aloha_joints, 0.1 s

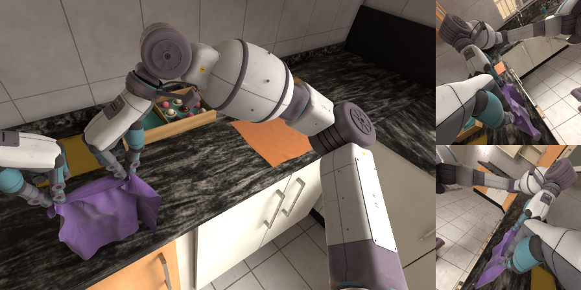R joints 135 41 -68 108 -59 79 160, 594 -17 261, 0 0 -100, -7 100 0, 0, tips 22 48 154, 25 67 156, 9 56 79. L joints 135 53 -66 113 121 -81 -19, 585 114 260, 1 0 -100, -7 100 0, 0, tips 22 -47 154, 26 -66 155, 8 -55 78. Torso joints 305. Base. Camera 226 -8 662, 61 -38 -70, -47 -88 7
[2.348, 0.922, -1.156, 1.969, 2.107, -1.411, -0.331, 0.00, 0.022, -0.047, 0.154, 0.026, -0.066, 0.155, 0.008, -0.055, 0.078, 2.360, 0.718, -1.193, 1.885, -1.033, 1.381, 2.785, 0.00, 0.022, 0.048, 0.154, 0.025, 0.067, 0.156, 0.009, 0.056, 0.079, 0.305, 0.000, 0.000, 0.000]

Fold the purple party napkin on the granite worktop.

[2.314, 0.917, -1.165, 1.945, 2.080, -1.405, -0.367, 0.00, 0.023, -0.067, 0.147, 0.029, -0.043, 0.147, 0.008, -0.055, 0.079, 2.331, 0.711, -1.208, 1.860, -1.058, 1.375, 2.749, 0.00, 0.023, 0.069, 0.147, 0.028, 0.046, 0.148, 0.009, 0.056, 0.079, 0.305, 0.000, 0.000, 0.000]
